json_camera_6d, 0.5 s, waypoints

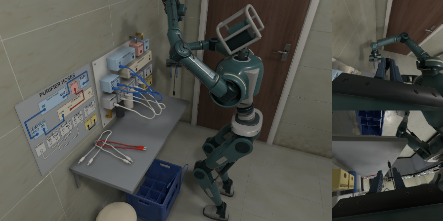R 55 -249 1760, -2 97 -24, 100 1 -3, 28. L 78 -541 1449, 27 16 95, 92 23 -31, 13. Base. Camera 1763, 1 -83 -56
{"right": {"position": [0.055, -0.249, 1.760], "rotation": [0.029, 0.245, 0.969, 0.999, 0.012, -0.033], "gripper": 0.028}, "left": {"position": [0.078, -0.541, 1.449], "rotation": [0.265, -0.960, 0.089, 0.924, 0.226, -0.307], "gripper": 0.013}, "base": [0.000, 0.000, 0.000]}

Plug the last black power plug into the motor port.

{"right": {"position": [0.055, -0.249, 1.760], "rotation": [0.029, 0.245, 0.969, 0.999, 0.013, -0.033], "gripper": 0.028}, "left": {"position": [0.078, -0.541, 1.449], "rotation": [0.265, -0.960, 0.089, 0.924, 0.226, -0.307], "gripper": 0.000}, "base": [0.000, 0.000, 0.000]}
